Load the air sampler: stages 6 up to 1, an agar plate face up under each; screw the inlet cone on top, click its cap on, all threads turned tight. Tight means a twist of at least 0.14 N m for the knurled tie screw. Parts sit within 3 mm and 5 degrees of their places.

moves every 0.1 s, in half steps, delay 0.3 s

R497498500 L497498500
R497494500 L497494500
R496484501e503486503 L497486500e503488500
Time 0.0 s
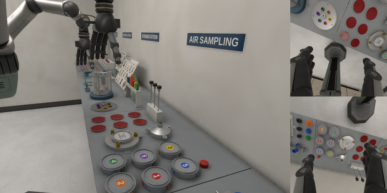C519 R464521423499600500435499576126t500425645i523574647m500574647r477574647e400453384 L415543524500600500565499424126t500576645i523426647m500426647r477426647e341462546

R494470500e503472500 L494472500e503474500
R494458500e504462501 L494460500e503462500
R496450499e501456507 L496450501e501458496
R497448500e502454510 L497448500e501456493
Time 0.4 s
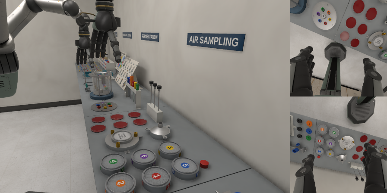C519 R464519423499600500435499576126t500425645i523574647m500574647r477574647e399451384 L415540524500600500565500424126t500576645i523426647m500426647r477426647e341461545

R497450500e503456508 L497452500e503458494
R497454500e504458504 L497456500e503460497
R496458501e503460503 L497458500e504460499
R496460501e504460501 L496458499e504460499
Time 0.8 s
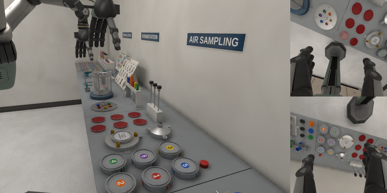C519 R464508423499600500435499576126t500425645i523574647m500574647r477574647e399442385 L415530524500600500565499424126t500576645i523426647m500426647r477426647e341452545

R496460501e504460501 L494460500e503462500
R497458500e503460503 L496458501e503462497
R497458500e504462501 L497460500e504462499
R494458500e504460501 L497460500e504462499
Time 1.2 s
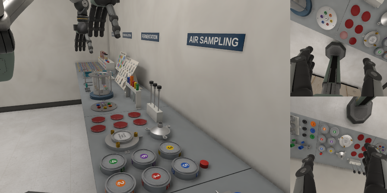C519 R464499423499600500435499576126t500425645i523574647m500574647r477574647e399432385 L415520524500600500565500424126t500576645i523426647m500426647r477426647e341442545

R494456500e503458503 L497458500e503460497
R497460500e504462501 L496460501e503462500
R497470500e508466494 L494470500e504466504
R496486501e507480496 L496486499e506482503
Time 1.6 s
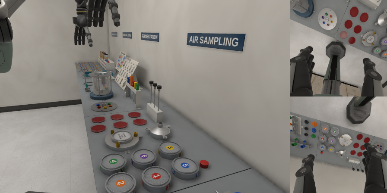C519 R464490423499600500435499576126t500425645i523574647m500574647r477574647e399423385 L415512524500600500565500424126t500576645i523426647m500426647r477426647e341433545

Re504494501
hold
hold
hold
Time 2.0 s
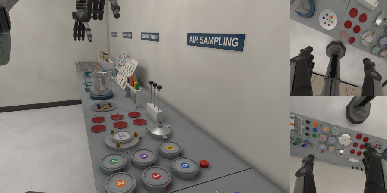C519 R464485423499600500435499576126t500425645i523574647m500574647r477574647e400416384 L415507524500600500565500424126t500576645i523426647m500426647r477426647e341426546

hold
R496496499
R496498496
R497500492503502500500
R497502486504504499500
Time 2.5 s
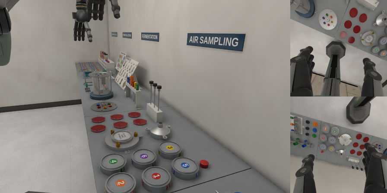C519 R464485423499600500435499576126t500425645i523574647m500574647r477574647e400417384 L415507524500600500565500424126t500576645i523426647m500426647r477426647e341426546

R497504480504504499500
R495506476506504500500
R495508473508504500500
R495512470511506500500 L496498501
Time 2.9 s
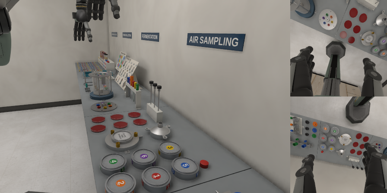C519 R464485421499600501437498577126t500425645i523574647m500574647r477574647e399418382 L415507524500600500565500424126t500576645i523426647m500426647r477426647e341426546

R494516469511506500500
R494522469511506500500
R494526472513506501500
R494532475514506503500
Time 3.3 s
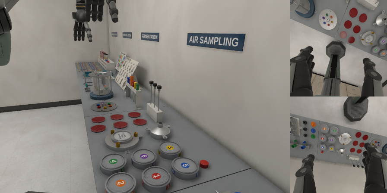C519 R464488415499600508439493579126t500425645i523574647m500574647r477574647e398422374 L415507524500600500565500424126t500576645i523426647m500426647r477426647e341426546

R494536477514504503500
R493542485517502503500
R491546492517502503500
R493550501517500503500e511566457
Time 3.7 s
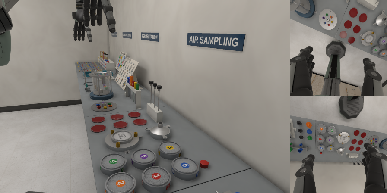C519 R464494409499598518443484581126t500425645i523574647m500574647r477574647e397431363 L415507524500600500565500424126t500576645i523426647m500426647r477426647e341426546

R493552513518498504500e519576460
R492556526518496504500e524578467
R492558537518494504500e529580476
R492556551520490505500e537580485
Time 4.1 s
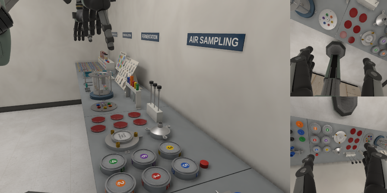C519 R463504407497595531445472579126t500425645i523574647m500574647r477574647e397444353 L415507524500600500565500424126t500576645i523426647m500426647r477426647e341426546

R492556565518488507500e547580495
R490554579517486505500e554582505
R486550592517482505500e560580516
R481544602516480507500e564570526
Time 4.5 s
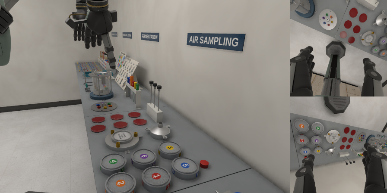C519 R462517415491589545442459571126t500425645i523574647m500574647r477574647e403462347 L415507524500600500565500424126t500576645i523426647m500426647r477426647e341426546

R477536612511478506500e571560542
R472528618509476503500
R463524621507474501500e571542561
R459518619506474500500e569524570 Le507496499
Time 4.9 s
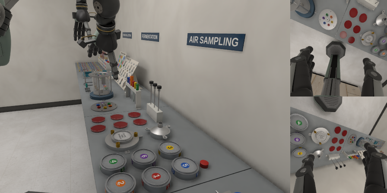C519 R459529435480582554437447557126t500425645i523574647m500574647r477574647e416478350 L415507524500600500565500424126t500576645i523426647m500426647r477426647e341426546

R456514614501472499500e569508578
R448512622500468494500e573498594
R443512618494466492500e572480604
R449512595491472492500e553472597
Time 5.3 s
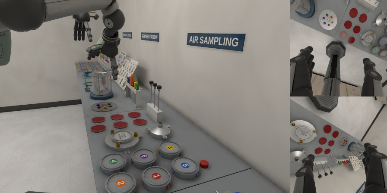C519 R453535460469579554429443542126t500425645i523574647m500574647r477574647e431487362 L415506524500600500565500424126t500576645i523426647m500426647r477426647e341426546

R456512577490476490500e541464590
R461512563489478486500e532456584
R468512547487480485500e522450580
R474512538486482483500e515448579
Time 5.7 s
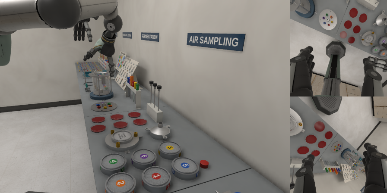C519 R442538484461582542418448525126t500425645i523574647m500574647r477574647e445484383 L415507524500600500565500424126t500576645i523426647m500426647r477426647e341426546

R482510533486484480500e507442579
R490508524484486479500e499440572
R497506517484488479500e494440567
R503504511486490480500e489444560
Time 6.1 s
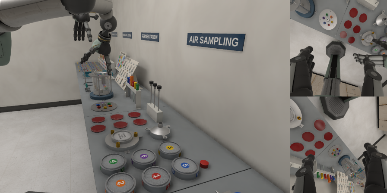C519 R436541495465589528410460516126t500425645i523574647m500574647r477574647e450473401 L415506524500600500565500424126t500576645i523426647m500426647r477426647e341426546

R509502506487492479500e484444551
R513500501488494480500e482448544
R517496500490496482500e481454540
R518494498490498482500e482460536
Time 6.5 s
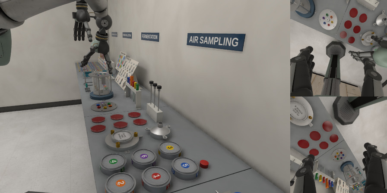C519 R436544499477596514404475511126t500425645i523574647m500574647r477574647e449460415 L415507524500600500565500424126t500576645i523426647m500426647r477426647e341426546

R516494498491498483500e482466530
R514494497493498487500e483470526
R511494497496500490500e486478520
R507494499497500492500e490484516
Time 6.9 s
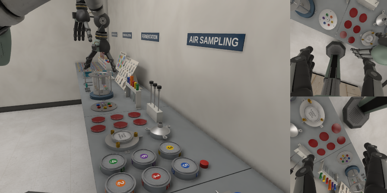C519 R440544498491599505401490509126t500425645i523574647m500574647r477574647e444450423 L415507524500600500565500424126t500576645i523426647m500426647r477426647e341426545

R503494497497500494500
R500496497
hold
hold
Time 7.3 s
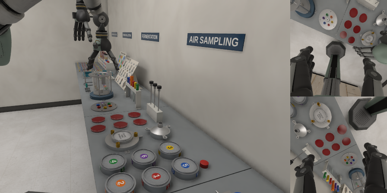C519 R444543498499600501400499509126t500425645i523574647m500574647r477574647e441444427 L415507524500600500565500424126t500576645i523426647m500426647r477426647e341426545

hold
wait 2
R493496501
hold
hold
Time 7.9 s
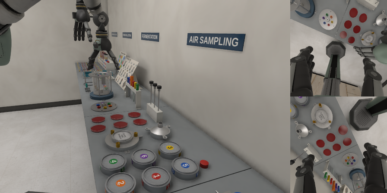C519 R444543497500600500400500509126t500425645i523574647m500574647r477574647e441444427 L415507524500600500565500424126t500576645i523426647m500426647r477426647e341426546

hold
B502497498
B508490493
B515481486
B522473479
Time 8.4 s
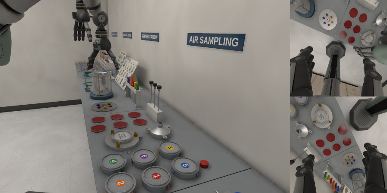C519 R444542498500600500400500509126t500425645i523574647m500574647r477574647e441443427 L415507524500600500565500424126t500576645i523426647m500426647r477426647e341426546

R510504493 B527465474
B532459469
B535454466
B538450463
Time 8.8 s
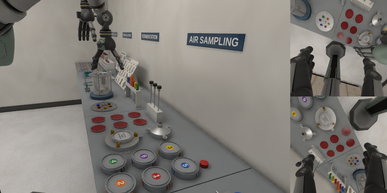C519 R453542491500600500401500513126t500425645i523574647m500574647r477574647e449444421 L425506519501600499562499421126t500576645i523426647m500426647r477426647e354426542

B539448462
B539448461
B538450462
B536453465
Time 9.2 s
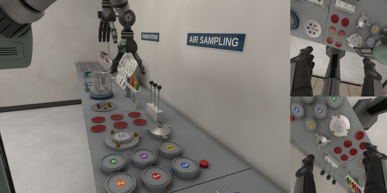C519 R482542470500600500403500523126t500425645i523574647m500574647r477574647e469443401 L457507501500600500553499415126t500576645i523426647m500426647r477426647e387426532

B533457468
B528463472
B522471477
B517479483
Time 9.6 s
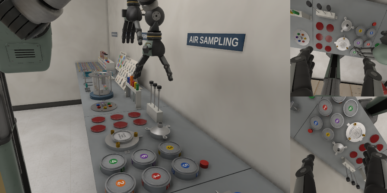C519 R510543443499600501406499534126t500425645i523574647m500574647r477574647e489443376 L489507476500600500543500410126t500576645i523426647m500426647r477426647e423426516

B511487490
hold
hold
hold
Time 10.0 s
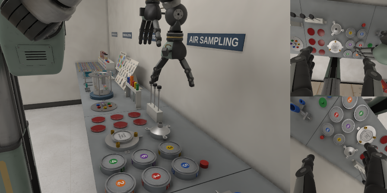C519 R526543425499600501409499541126t500425645i523574647m500574647r477574647e500443360 L507507459500600500536500407126t500576645i523426647m500426647r477426647e444426505

hold
hold
R504502496500500500500
hold
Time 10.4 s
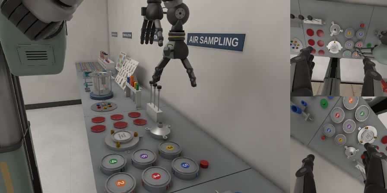C519 R526542425500600500409500541126t500425645i523574647m500574647r477574647e501443359 L508506459500600499536499407126t500576645i523426647m500426647r477426647e445426504

hold
hold
hold
R492510500t500502500i500498500m500498500r500498500 L487510504500492500500t500498500i500502500m500502500r500502500
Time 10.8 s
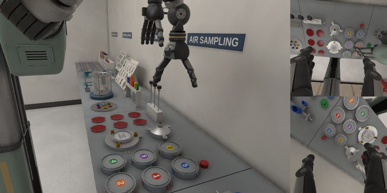C519 R527543424500600500409500541126t500425645i523574647m500574647r477574647e501443359 L509507458500600500536500407126t500576645i523426647m500426647r477426647e446426503

R489528497t500503500i500499500m500499500r500499500 L480526506500484500500t500494500i500506500m500506500r500506500
R482552496500502500500t500506502i500497501m500497501r500497501e521538498 L466548515500470500500t500491500i500509500m500509500r500509500
R475572497t500500499i500499500m500499500r500499500e528556497 L452564520500458500500t500490500i500510500m500510500r500510500
R467586499500502500500t500501500 L444576523500450500500t500490500i500509500m500509500r500509500
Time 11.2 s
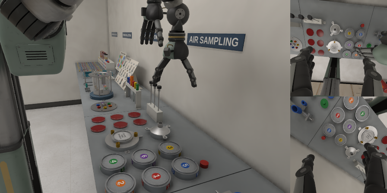C519 R526543424500600500409500541126t500425645i523573647m500573647r477573647e501444359 L507507459500600500538500407126t500575645i523427647m500427647r477427647e446426505

R465590496500504500500t500508502i500496501m500496501r500496501 L442580525500448500500t500497501i500501500m500501500r500501500
R463592495t500500499i500500499m500500499r500500499 L439580525500446500500t500504500i500499500m500499500r500500499
R465592493500502500500t500501500i500499500m500499500r500499500 L439580522500446500500t500502500i500502500m500502500r500502500
R466592495501502499500t500506502i500497501m500497501r500497501e523574508 L439582522499446501500t500497499
